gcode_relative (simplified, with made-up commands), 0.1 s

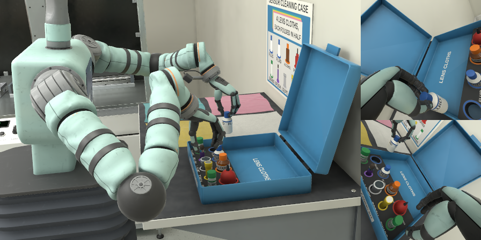R 382 -179 152, 0 -1 -100, 95 32 0, 36, tips 12 15 105, 17 63 105, 4 63 105. L 495 78 140, 1 0 -100, -83 55 -1, 10, tips 12 -27 104, 18 -51 105, 3 -48 105. Base. Camera 225 -1177 591, 9 94 -34, 99 -12 -7

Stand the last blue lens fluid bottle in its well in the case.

T1 G91 G1 X0.0 Y0.0 Z0.0 A0.0 B0.0 C0.0 S36.4
T2 G91 G1 X-12.0 Y-3.9 Z-5.6 A0.0 B0.1 C-1.7 S0.0
